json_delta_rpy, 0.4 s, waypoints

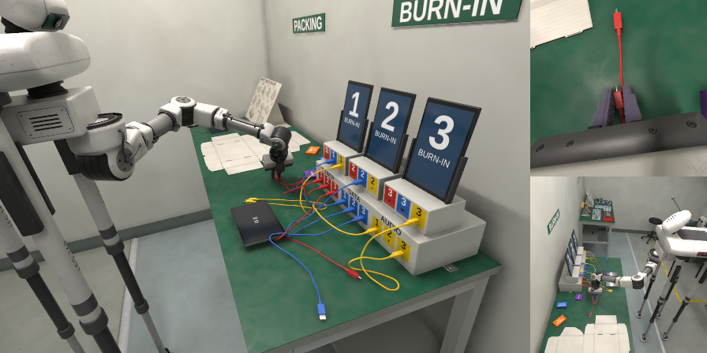R 756 241 16, 1 50 -87, 100 -3 0, 16. Base. Camera 457 -784 546, 22 87 -45, 95 -29 -10

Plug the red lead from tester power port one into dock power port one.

{"arm": {"position": {"x": 0.0, "y": -2.3, "z": 3.9}, "rotation": {"roll": 0.0, "pitch": 0.0, "yaw": -0.1}}, "base": {"forward": 0.1, "left": 0.0, "turn_left": 0.0}}
